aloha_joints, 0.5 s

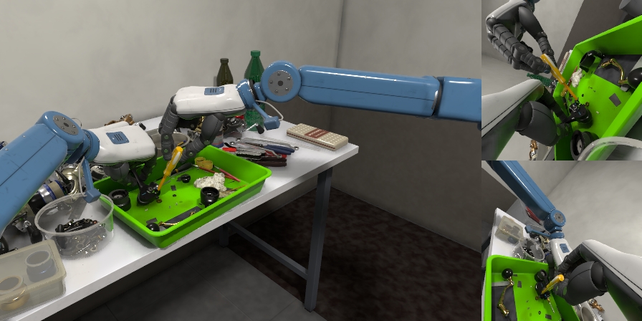R joints 57 53 -60 98 79 -30 -18, 849 -197 142, 41 26 -88, 54 70 46, 0, tips 21 52 176, 33 80 178, 8 65 173, -14 61 80, -31 59 72. L joints 68 6 -70 47 107 -40 -88, 960 -155 51, 47 -29 -83, 11 96 -28, 0, tips 21 -51 176, 23 -77 178, 9 -64 89, -15 -61 80, -31 -59 72. Torso joints 291. Camera 205 203 492, 66 -61 -44, -68 -74 0
[1.186, 0.111, -1.220, 0.814, 1.873, -0.700, -1.544, 0.00, 0.021, -0.051, 0.176, 0.023, -0.077, 0.178, 0.009, -0.064, 0.089, -0.015, -0.061, 0.080, -0.031, -0.059, 0.072, 0.990, 0.921, -1.054, 1.712, 1.377, -0.518, -0.321, 0.00, 0.021, 0.052, 0.176, 0.033, 0.080, 0.178, 0.008, 0.065, 0.173, -0.014, 0.061, 0.080, -0.031, 0.059, 0.072, 0.291]

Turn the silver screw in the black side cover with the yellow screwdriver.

[1.187, 0.111, -1.224, 0.817, 1.870, -0.699, -1.536, 0.00, 0.027, -0.078, 0.166, 0.027, -0.055, 0.168, 0.009, -0.064, 0.089, -0.015, -0.062, 0.079, -0.030, -0.059, 0.073, 1.015, 0.874, -1.033, 1.612, 1.668, -0.658, -0.785, 0.00, 0.026, 0.074, 0.169, 0.029, 0.060, 0.170, 0.008, 0.064, 0.172, -0.015, 0.060, 0.080, -0.031, 0.059, 0.072, 0.291]
